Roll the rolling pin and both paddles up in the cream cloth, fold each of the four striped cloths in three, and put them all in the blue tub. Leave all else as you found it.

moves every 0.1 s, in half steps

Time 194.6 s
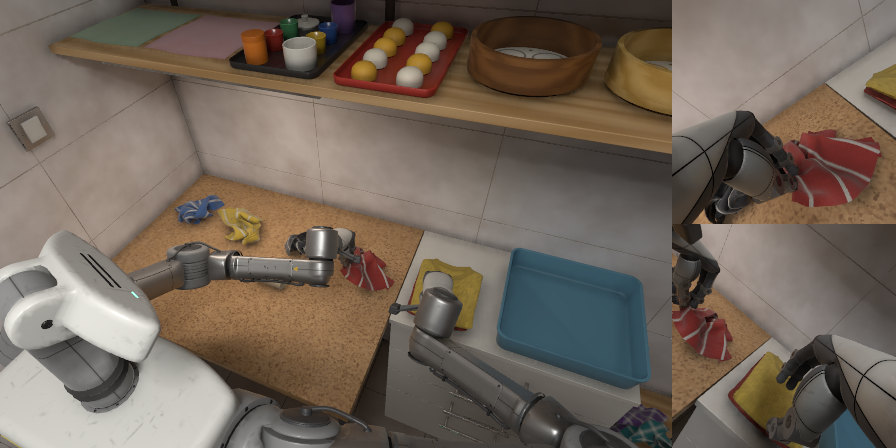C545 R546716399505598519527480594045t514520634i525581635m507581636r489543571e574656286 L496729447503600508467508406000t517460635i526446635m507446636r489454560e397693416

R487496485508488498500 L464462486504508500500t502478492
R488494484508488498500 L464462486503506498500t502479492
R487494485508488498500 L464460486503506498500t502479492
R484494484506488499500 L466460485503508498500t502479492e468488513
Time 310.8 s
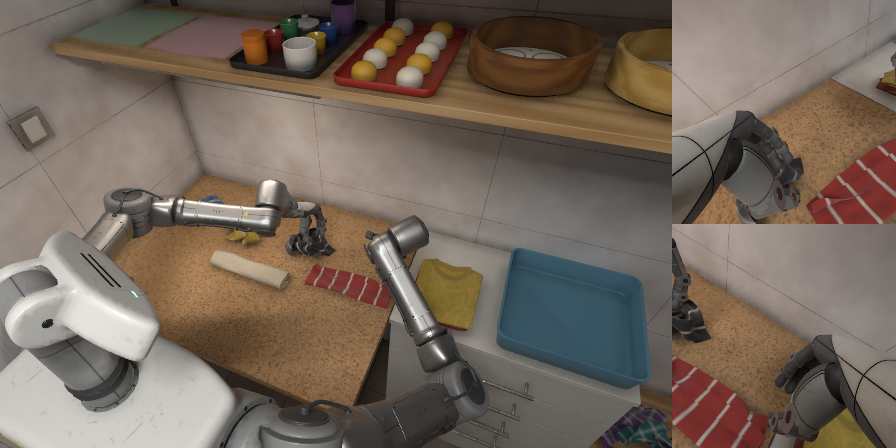C545 R526722439479598497530510595032t514526635i525574636m507575635r489543572e546696332 L472722466512598482450490414032t515474634i526425635m507425635r489456571e365661433

Re564412496
Re556410501 L499498498
Re546410504
Re537408509
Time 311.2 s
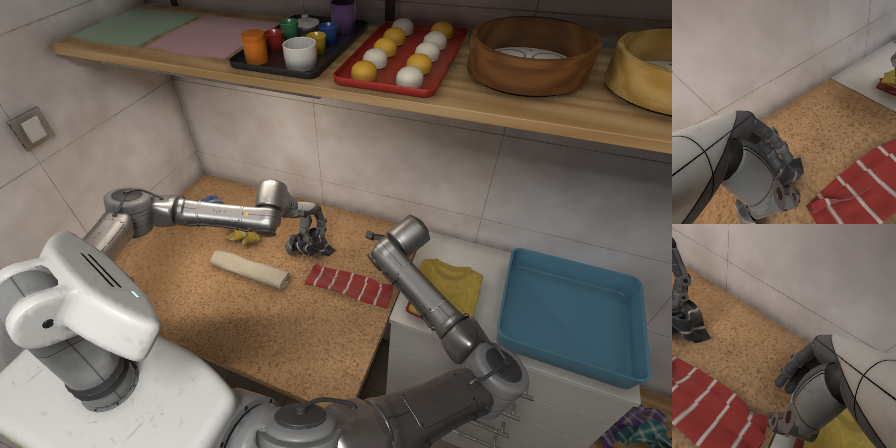C545 R526722439479598497530510595032t514526635i525574636m507575635r489543572e558678331 L472722466512598482450490414032t515474634i526425635m507425635r489456571e365661433

Re528416509
hold
hold
hold
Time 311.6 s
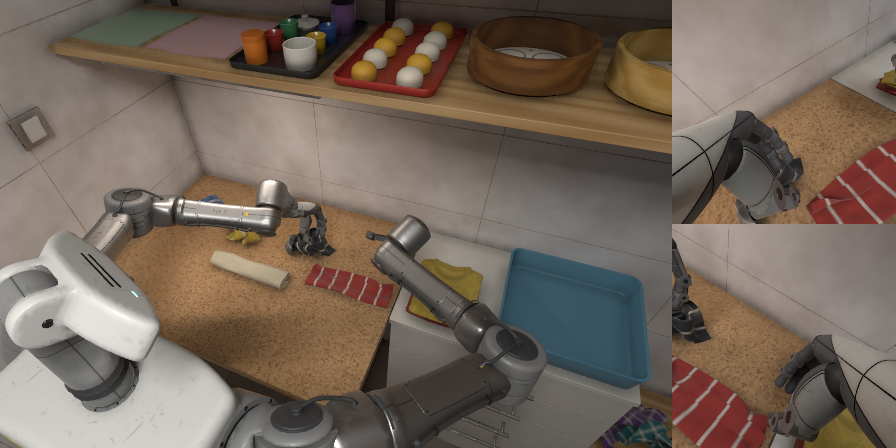C545 R526722438478598497530510595032t514526635i525574636m507575635r489543572e562667332 L472722466512598482450490414032t515474634i526425635m507425635r489456571e365661433

R496498498t500501500 L497496499
R481498499505500497500t500498500i500503500m500503500 L487492501
R464498502511500491500t499494500i500507500m500507500 L472486504
R445500504518502487500t499492500i500508500m500508500 L458482508502500499500
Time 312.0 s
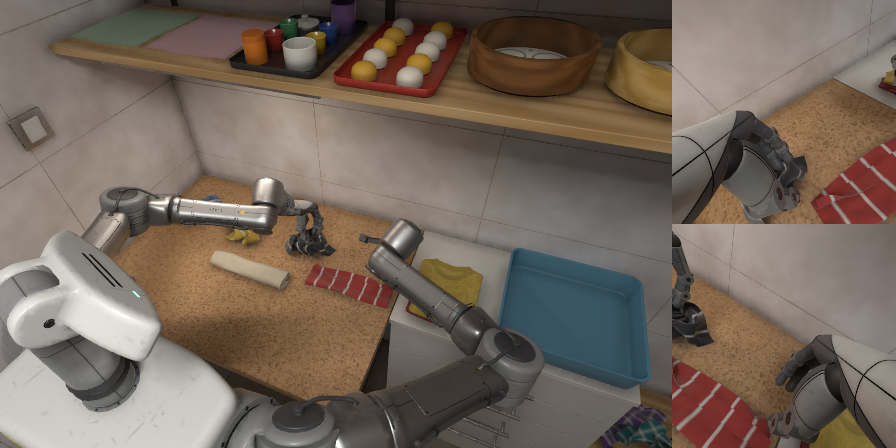C545 R522722439482598502531504595040t514523635i525579636m507579635r489543572e561669332 L469720467512598482450491414032t515474634i526425635m507425635r489456571e363660433

R430502505523502484500 L448478509502502496500
R419506507528502484500 L440476511504502495500
R414508510528502484500e458560524 L435474511505500497500e440480492
R415510512524502486500 L433476512505500497500e442476491
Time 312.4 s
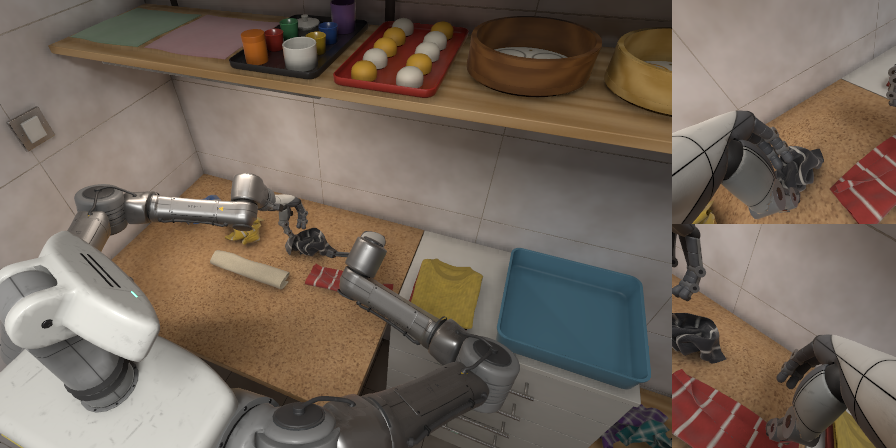C545 R506723442493598521532483593048t513519635i525583636m507583635r489543572e555681334 L457715469515598485449495414032t515474634i526425635m507425635r489456571e351657432

R419510516520502486500 L433478512505500497500
R425512517515500489500 L435482511505500497500
R428514520512500493500 L435482511505500497500
R433518524 L434484510506500499500
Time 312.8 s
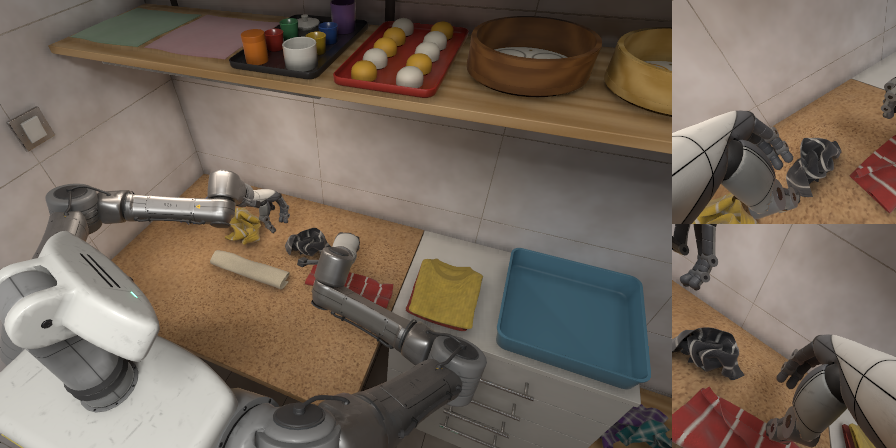C545 R491726447500595530531471591048t513519635i525583636m507583635r489543572e545690341 L443712472517598489449500414032t515474634i526425635m507425635r489456571e338653428

R435522528e446520542 L430486510509500500500
R436528529e446516542 L427488509513500502500
R439534530e443520537 L427490509514500504500
R447538528e444522532 L435492507514498504500
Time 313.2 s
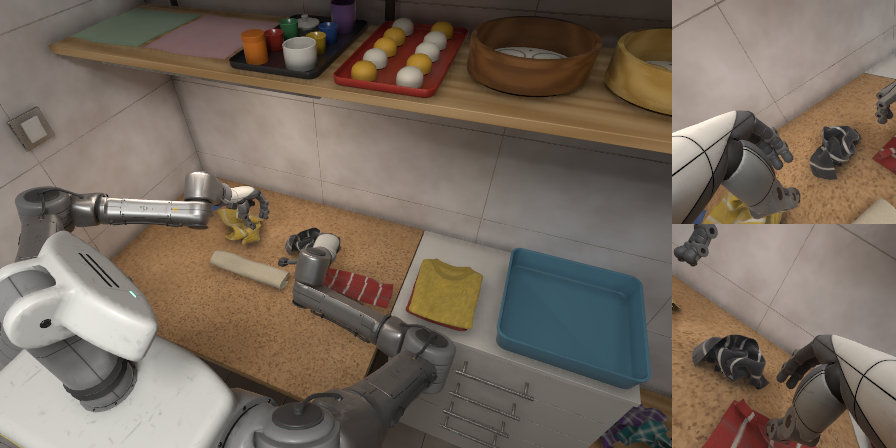C545 R479732453500595530531471591048t513519635i525583636m507583635r489543572e533694349 L430710475516599497449506414032t515474634i526425635m507425635r489456571e325650423

R456540523e451520523 L448492506512498505500
R472540516e462518515 L469494502507500505500
R485536511e473514506 L487494501504500502500
R496530505e482512501
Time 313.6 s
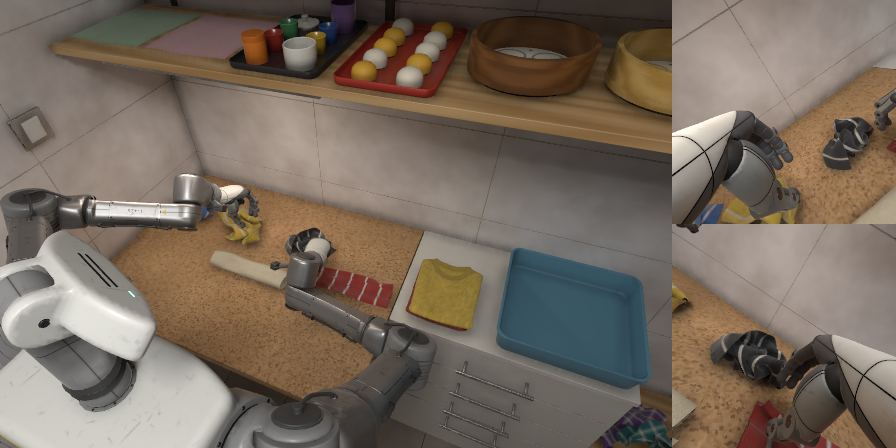C545 R472741457500595530531471591048t513519635i525583636m507583635r489543572e525698352 L422709476514599503450510414032t515474634i526425635m507425635r489456571e320649420

R499526503e487510501 L501498497
R500520500
R500514500
hold
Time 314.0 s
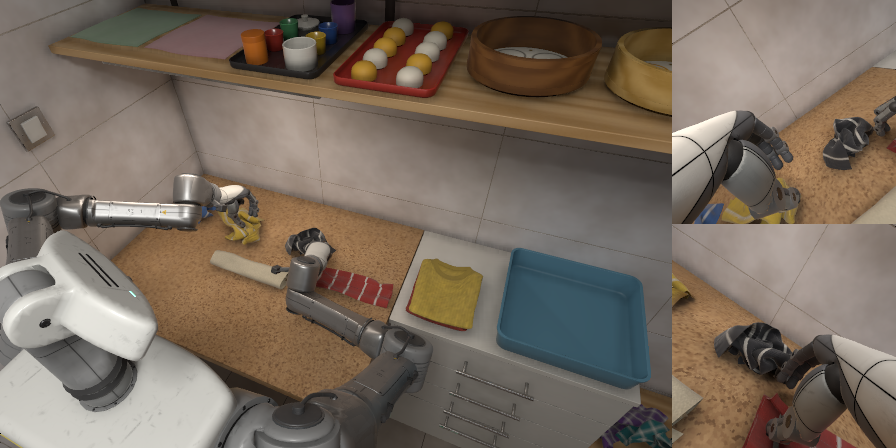C545 R472745458500595530531471591048t513519635i525583636m507583635r489543572e523700352 L422709476514599503450510414032t515474634i526425635m507425635r489456571e320649420

hold
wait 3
R503498498
L502496496
hold
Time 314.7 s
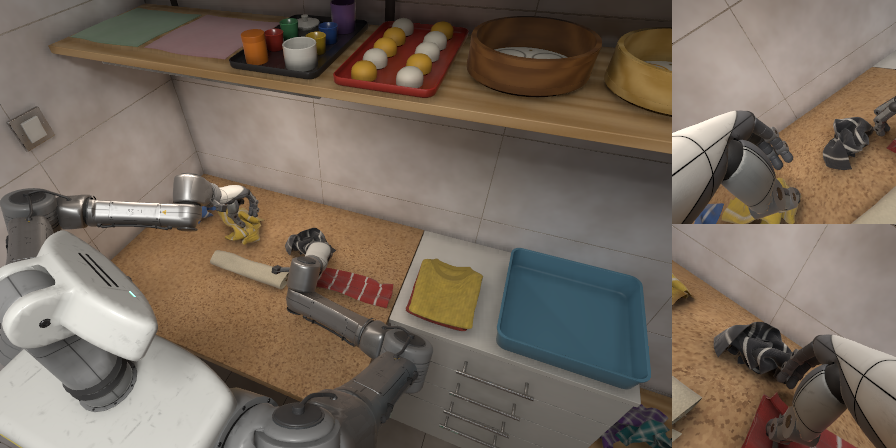C545 R472745458500595530531471591048t513519635i525583636m507583635r489543572e523700352 L422709476514599503450510414032t515474634i526425635m507425635r489456571e320649420

hold
hold
R503498501502500499500
R506498506
R507498512
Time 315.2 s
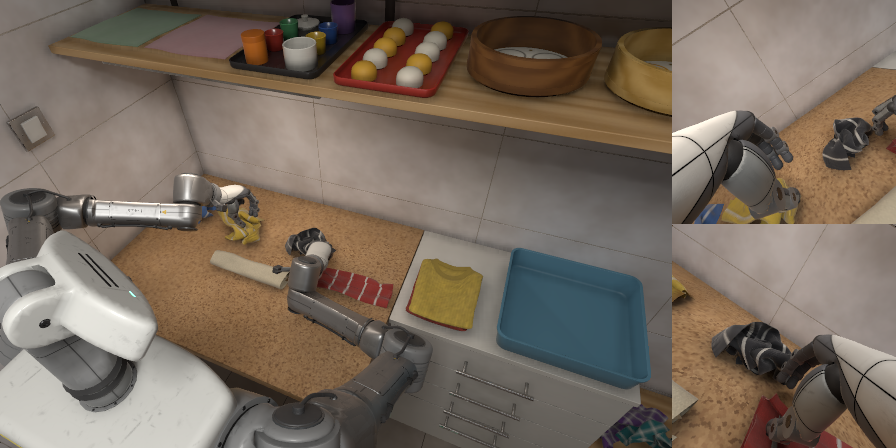C545 R473745459500595531531470591048t513519635i525583636m507583635r489543572e523700352 L422709476514599503450510414032t515474634i526425635m507425635r489456571e320649420

R509498516
R509498516
R511498515
R514498513
